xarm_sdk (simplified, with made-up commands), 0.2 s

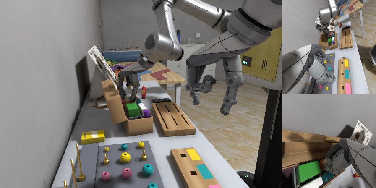R 647 -15 104, 6 -4 -100, 77 -64 7, 17, tips 16 33 134, 26 66 136, 7 66 135, -11 47 60. L 504 369 205, 1 1 -100, -50 87 0, 33, tips 13 -17 134, 16 -85 135, 7 -47 80, -11 -43 71. Base. Camera 698 730 354, -13 -94 -31, -99 15 -3
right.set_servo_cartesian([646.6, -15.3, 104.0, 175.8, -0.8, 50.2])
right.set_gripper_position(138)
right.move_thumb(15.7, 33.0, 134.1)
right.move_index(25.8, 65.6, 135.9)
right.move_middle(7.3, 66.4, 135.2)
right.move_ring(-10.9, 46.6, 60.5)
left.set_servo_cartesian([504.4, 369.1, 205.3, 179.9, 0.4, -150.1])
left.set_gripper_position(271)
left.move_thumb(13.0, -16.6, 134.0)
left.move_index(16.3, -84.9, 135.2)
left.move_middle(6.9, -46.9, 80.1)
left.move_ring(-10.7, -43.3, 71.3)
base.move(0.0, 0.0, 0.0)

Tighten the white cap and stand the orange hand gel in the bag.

right.set_servo_cartesian([645.8, -15.3, 95.0, 175.8, -0.8, 50.2])
right.set_gripper_position(14)
right.move_thumb(18.7, 60.2, 124.0)
right.move_index(22.0, 47.4, 128.9)
right.move_middle(6.6, 56.7, 131.2)
right.move_ring(-10.9, 46.0, 60.6)
left.set_servo_cartesian([504.3, 369.0, 205.3, 179.9, 0.4, -150.2])
left.set_gripper_position(270)
left.move_thumb(12.6, -16.1, 134.0)
left.move_index(15.9, -85.2, 135.1)
left.move_middle(7.0, -46.8, 79.9)
left.move_ring(-10.7, -43.5, 71.3)
